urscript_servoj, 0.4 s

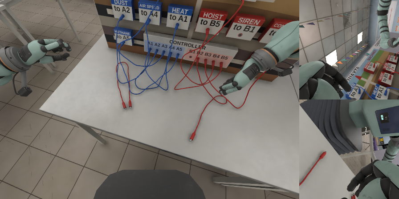R joints 106 88 -107 104 -48 77 23, 443 -249 142, 25 36 -90, -74 67 6, 7, tips 15 25 91, 15 53 92, 6 37 63. L joints 20 65 2 110 -42 50 70, 497 233 252, 58 -69 -44, 11 60 -79, 6, tips 15 -26 90, 15 -53 92, 6 -36 62. Torso joints 180. Base. Head 0 46. Camera 178 0 501, 52 0 -85, 0 -100 0
servoj([1.8446, 1.5386, -1.8667, 1.8232, -0.8324, 1.3509, 0.4063]) # right
rq_move(232) # right
set_thumb([0.015, 0.025, 0.091]) # right
set_index([0.015, 0.053, 0.092]) # right
set_middle([0.006, 0.037, 0.063]) # right
servoj([0.3552, 1.1344, 0.0342, 1.9273, -0.7409, 0.8642, 1.2151]) # left
rq_move(235) # left
set_thumb([0.015, -0.026, 0.090]) # left
set_index([0.015, -0.053, 0.092]) # left
set_middle([0.006, -0.036, 0.062]) # left
set_torso([0.180])
set_base([0.000, 0.000, 0.0000])
set_head([-0.0006, 0.8097])

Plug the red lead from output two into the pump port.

servoj([1.8951, 1.4148, -1.9024, 1.8355, -1.0049, 1.6375, 0.0248]) # right
rq_move(233) # right
servoj([0.3555, 1.1353, 0.0352, 1.9280, -0.7404, 0.8638, 1.2161]) # left
rq_move(233) # left
set_thumb([0.015, -0.025, 0.091]) # left
set_head([0.0006, 0.8095])
